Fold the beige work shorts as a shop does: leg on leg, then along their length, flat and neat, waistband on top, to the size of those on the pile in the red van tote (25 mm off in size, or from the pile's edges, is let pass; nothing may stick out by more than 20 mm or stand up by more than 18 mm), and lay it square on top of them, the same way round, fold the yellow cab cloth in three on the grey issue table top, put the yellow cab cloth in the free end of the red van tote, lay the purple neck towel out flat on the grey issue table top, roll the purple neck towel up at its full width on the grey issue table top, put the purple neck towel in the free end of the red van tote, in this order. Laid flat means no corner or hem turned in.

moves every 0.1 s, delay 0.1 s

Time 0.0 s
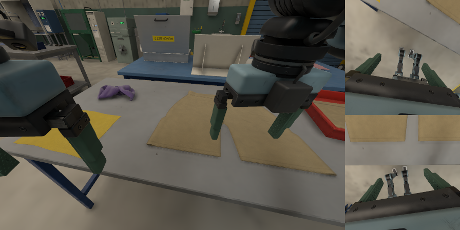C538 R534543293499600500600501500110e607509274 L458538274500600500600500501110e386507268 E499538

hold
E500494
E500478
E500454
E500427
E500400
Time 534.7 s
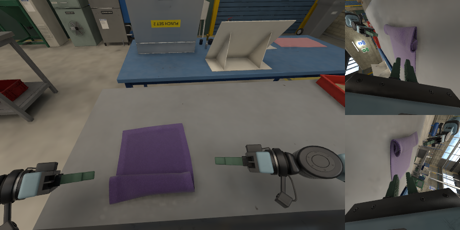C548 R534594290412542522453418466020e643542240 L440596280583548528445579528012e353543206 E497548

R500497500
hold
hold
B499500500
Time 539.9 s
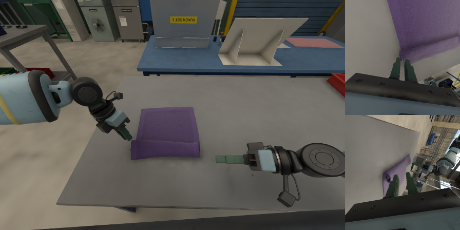C548 R534592290412543522452419466020e643539241 L456603316528595488582469452012e380534277 E497548

L511494515510530506500
L511494513509528506500e523491516
L511494512508527506500e521490513
L510494511507525506500e519492511
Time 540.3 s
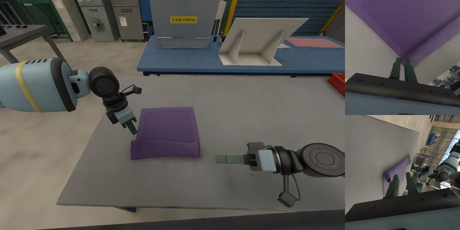C548 R534592290412543522452419466020e643539241 L461600322515599492555485418012e389531284 E497548

L510494510506522505500e518494510
L509495509504520505500
L508495508504518504500
L507495507503516504500
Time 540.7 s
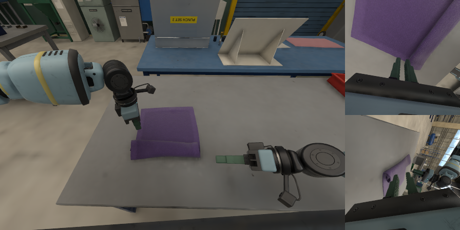C548 R534592290412543522452419466020e643539241 L465598326506600496526495403012e397528288 E497548

L506496505502513503500
L506497504502510503500
L504498503502508502500
L503498502501506502500
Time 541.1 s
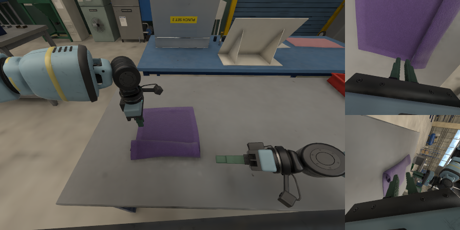C548 R534592290412543522452419466020e643539241 L468596328501600499508499400012e402527290 E497548

hold
L501499501500501500500
L500500500
hold
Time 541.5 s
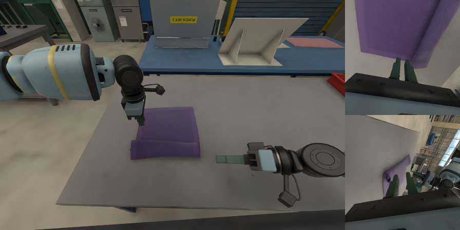C548 R534592290412543522452419466020e643539241 L468596329500600500503500400012e404527291 E497548

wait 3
R501501501502499499500
R501503503504497498500
R502504505506496497500
R503505506507495495500
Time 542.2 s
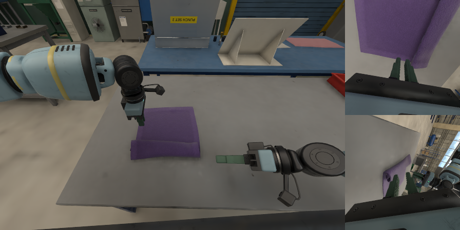C548 R534592291412543521452421463020e642539241 L468596329500600500503500400012e403527291 E497548

R503506507509493494500
R504507508511492494500
R505508510512491493500
R505509512514489492500
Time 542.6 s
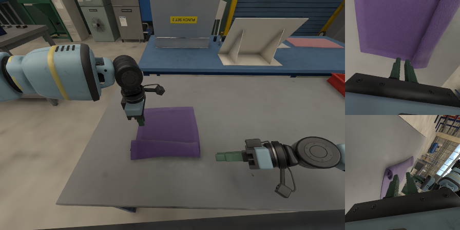C548 R535595294414548519450430449020e642538244 L468596329500600500503500400012e403527291 E497548

R505510513515487491500
R506510514516486490500e493493515
R507510516518485490500e492491516
R507510518519483490500e493491517
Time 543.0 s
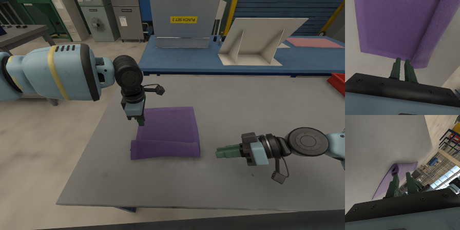C548 R538599299418556515453451427020e639536250 L468596329500600500503500400012e403527291 E497548

R507510519520481489500e491493518
R506509521521480488500e489492520
R506509522521479488500e489494520
R506507524521477488500e488494520
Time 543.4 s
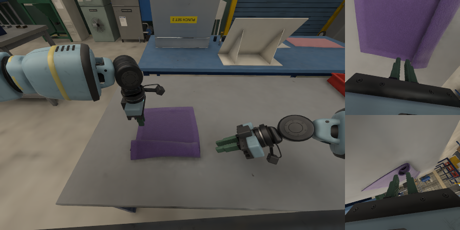C548 R541603307425565511471482406020e636532258 L468596329500600500503500400012e403527291 E497548

R506507524521475488500e487493520
R505507525521474488500e484493522
R504504527521472489500e483493522
R503502528521471489500e482495522
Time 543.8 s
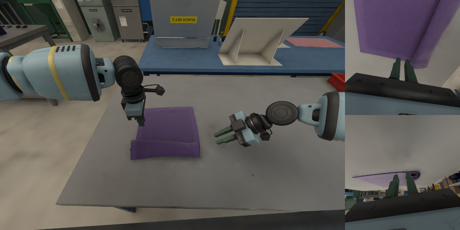C548 R543606317435576507506515401020e630530267 L468596328500600500503500400012e403527291 E497548

R501502527520470489500e482497521
R500502527520470488500e480495521
R499501527519469488500e479496521
R498498528518468489500e477496521
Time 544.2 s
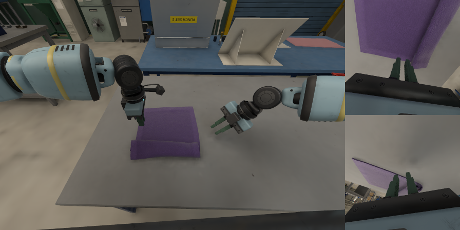C548 R544606329446584505551537422020e622528276 L468595328500600500503500400012e403527291 E497548

R497498527516468490500e477498520
R496499525515467489500e476498519
R494496525515467490500e476499518
R493496523513467490500e475499517
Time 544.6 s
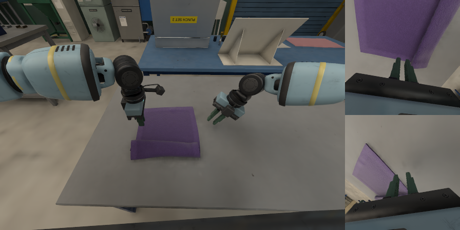C548 R543606341459591504585540466020e612527285 L468596329500600500503500400012e403527291 E497548

R491495522512468491500
R490493521511468491500
R489494519509469491500
R488494518508470492500
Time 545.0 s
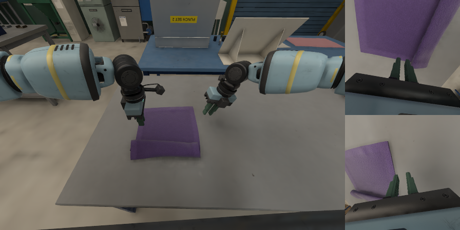C548 R539603350471596504595528517020e602527292 L468595328500600500503500400012e403527291 E497548

R488494516507470492500
R488493515507471492500
R487493513505472493500
R487494511504473494500
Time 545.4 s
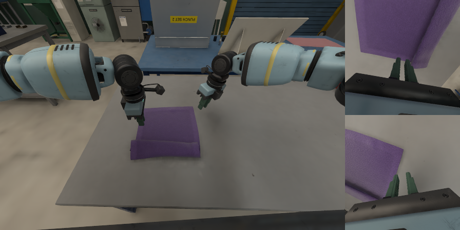C548 R534600357482598504580513559020e591528297 L468595328500600500503500400012e403527291 E497548

R486494509503474494500
R487494508503476494500
R487494506502478495500
R488495505501479496500
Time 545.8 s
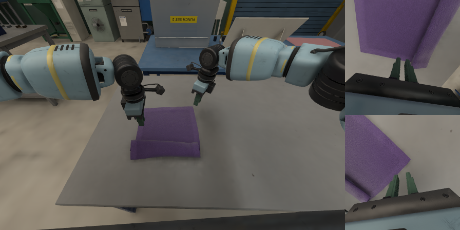C548 R528598361490599503553503585020e581529300 L468595328500600500503500400012e403527291 E497548

R489496504501480496500
R490496503500482496500
R491496502500484497500
R491496502500486497500
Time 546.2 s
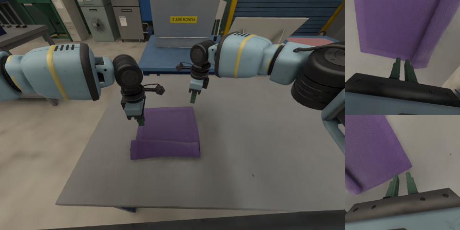C548 R523596363495600502526500597020e573530302 L468595328500600500503500400012e403527291 E497548

R492497501500487498500
R493498500499489498500
R495498500499491498500
R495499500500492499500
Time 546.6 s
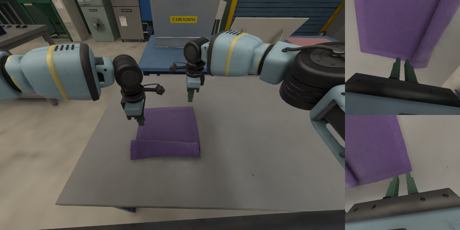C548 R520595363498600501506500600020e568531302 L468595328500600500503500400012e403527291 E497548

R496499500500494499500
R498499500500496499500
hold
R500500500
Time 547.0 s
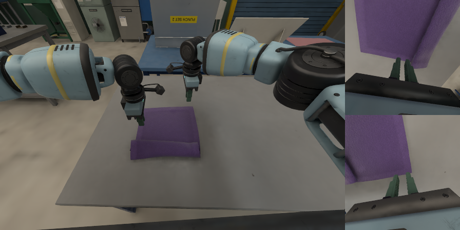C548 R518594363500600500497500600020e565531303 L468595328500600500503500400012e403527291 E497548

hold
hold
L500505499
L500510498
L499513497e499503500
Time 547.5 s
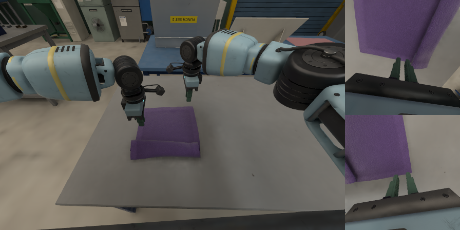C548 R518594363500600500497500600020e565531303 L468597328500600500503500400012e403527291 E497548

L499515496e499503500
L499517496
L500518495
L500516495
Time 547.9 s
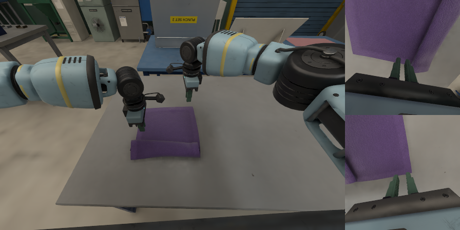C548 R518594363500600500497500600020e565531303 L468604327500600500504500400012e403530291 E497548

L500516494
L500516494
L500515495
L500513494
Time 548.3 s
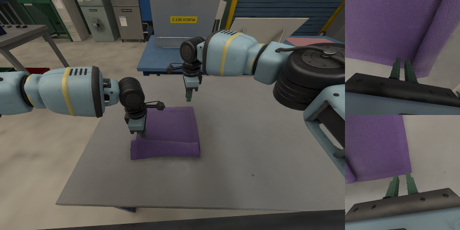C548 R518594363500600500497500600020e565531303 L468610324500600500504500400012e403533292 E497548

L500511493
L500507493
L500503492e498498499
L500501491e498497499
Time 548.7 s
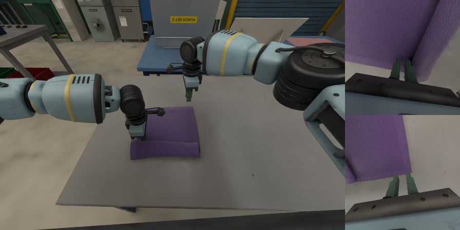C548 R518594363500600500497500600020e565531303 L468614321500600500504500400012e402536291 E497548

L501500491e498498499
L501500492e498499499
L500500493e498499499
L500500494e498499499
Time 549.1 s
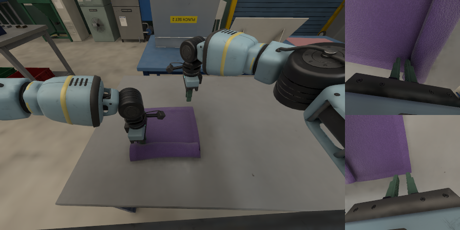C548 R518594363500600500497500600020e565531303 L468614318500600500504500400012e401535291 E497548

L500500494
L500500495
L500500496
hold
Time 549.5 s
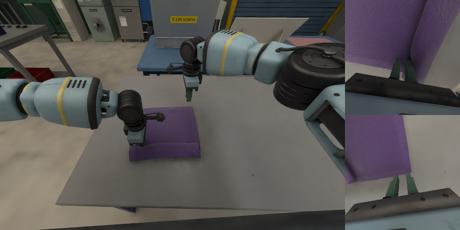C548 R518594363500600500497500600020e565531303 L468614316500600500504500400012e401534291 E497548

hold
hold
L501500498
L501500496
L500500495
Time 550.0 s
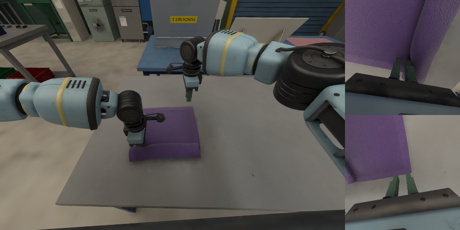C548 R518594363500600500497500600020e565531303 L468614315500600500504500400012e401534291 E497548

L500500495
hold
hold
hold
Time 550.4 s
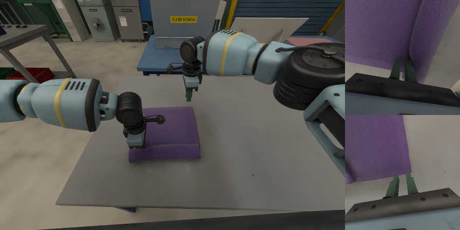C548 R518594363500600500497500600020e565531303 L469614313500600500504500400012e400534290 E497548

hold
L499497503
L499494507
L500492509
L500493508
L500495505
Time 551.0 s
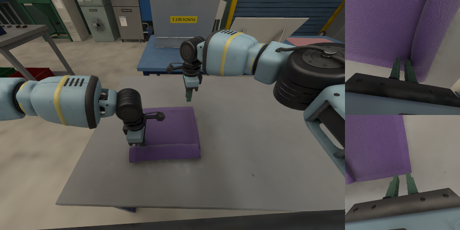C548 R518594363500600500497500600020e565531303 L468612315500600500504500400012e400534290 E497548

hold
hold
hold
R500503500500500500516 L500496506500500500524
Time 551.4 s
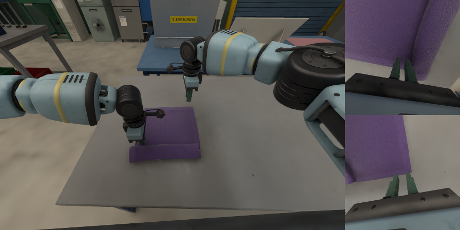C548 R518594363500600500497500600020e565531303 L468611317500600500504500400012e400533290 E497548

R500506500 L500492512
R500508500 L500489518
R500509500 L500488522e506494502
R500510500499500500500 L500489525e508495503
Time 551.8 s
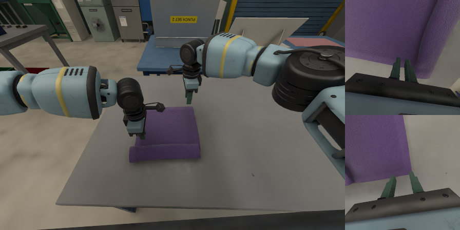C548 R518597363500600500497500600036e565532303 L468608322500600500504500400012e401532291 E497548

R500512500 L500492528501500500500e510497504
R500514499 L500497531
R499512499 L500499533
R500513499 L499503533
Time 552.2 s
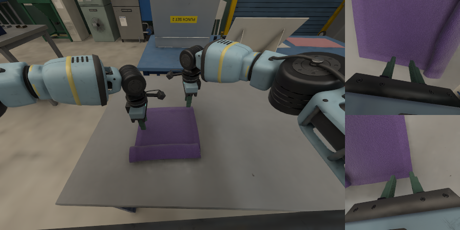C548 R518602363500600499497501600036e565535303 L468604335500600500503500400036e406531293 E497548

R500514499 L499504535
R500514499 L500504533
R500512500 L500505530e521507506
R500511500 L499508526e520507505
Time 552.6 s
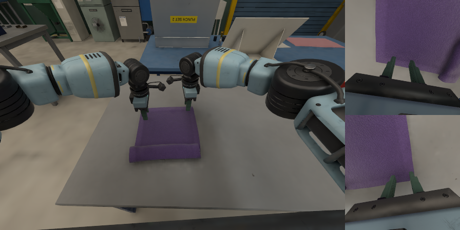C548 R518608363500600499497501600036e565538303 L468606349500600500503500400036e414536296 E497548

R500510500 L499510522
R500509500 L499512517
R500506500 L500512513
R500503500 L500507507
